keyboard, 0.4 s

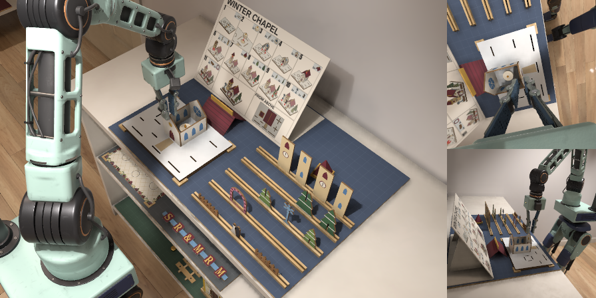R -154 947 925, 0 100 0, -75 0 -66, 15. Base. Camera 1914, 0 77 64, 100 0 0

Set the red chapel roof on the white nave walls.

> d42 r19 w17 z7
